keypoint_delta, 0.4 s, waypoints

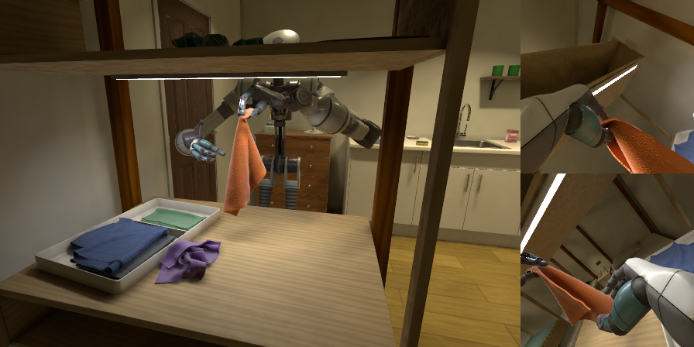R -185 259 1222, 87 24 -43, -45 -1 -89, 45, tips 22 25 153, 30 91 154, 6 91 154. L -62 78 1097, -58 57 -58, 63 77 13, 0, tips 21 -48 154, 28 -66 155, 7 -62 155. Base. Camera 1383, 0 27 96, 100 0 0

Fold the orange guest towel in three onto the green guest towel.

Rt500499500i500500500m500500500 L500500500t505464484i501523489m499513493 B500500500
